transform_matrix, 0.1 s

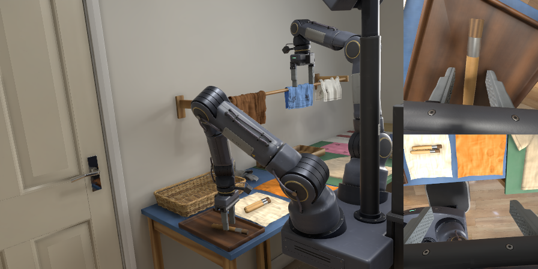R 378 -288 513, 0 0 -100, 0 -100 0, 110. L 415 171 36, 0 0 -100, -31 95 0, 44. Base. Camera -471 996 631, 75 -63 -20, -65 -76 -9
right matrix: 1.000 0.000 -0.002 0.378 0.000 -1.000 0.001 -0.288 -0.002 -0.001 -1.000 0.513; gripper: 0.110
left matrix: -0.950 -0.311 -0.001 0.415 -0.311 0.950 -0.003 0.171 0.002 -0.002 -1.000 0.036; gripper: 0.044
base: 0.000 0.000 0.000

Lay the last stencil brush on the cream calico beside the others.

right matrix: 1.000 0.000 -0.001 0.378 0.000 -1.000 0.001 -0.288 -0.001 -0.001 -1.000 0.514
left matrix: -0.950 -0.312 -0.001 0.415 -0.312 0.950 -0.003 0.171 0.002 -0.003 -1.000 0.026
